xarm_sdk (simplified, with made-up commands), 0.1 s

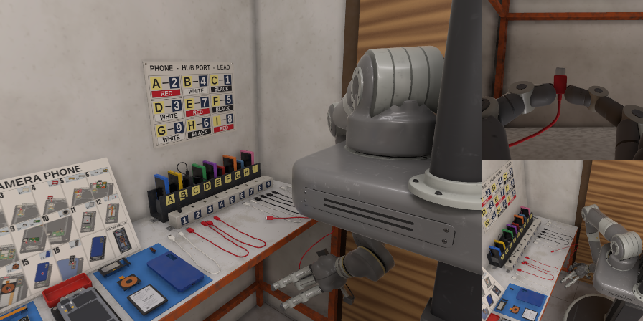R 352 -181 618, 79 -1 -62, 4 100 4, 9, tips 0 -20 157, 30 124 158, 0 12 159, -30 127 155. Base. Camera -108 535 1267, 68 -68 -27, -72 -70 -4
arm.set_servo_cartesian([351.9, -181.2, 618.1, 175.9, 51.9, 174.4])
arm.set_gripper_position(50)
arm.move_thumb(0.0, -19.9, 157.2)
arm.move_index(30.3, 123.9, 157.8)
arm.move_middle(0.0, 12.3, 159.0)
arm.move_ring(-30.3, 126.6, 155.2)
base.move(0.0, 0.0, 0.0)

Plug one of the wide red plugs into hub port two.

arm.set_servo_cartesian([351.5, -180.8, 617.1, 175.8, 51.8, 174.4])
arm.set_gripper_position(0)
arm.move_thumb(0.0, -17.2, 156.0)
arm.move_index(30.3, 126.7, 155.8)
arm.move_middle(0.0, 8.0, 156.8)
arm.move_ring(-30.3, 128.0, 153.8)
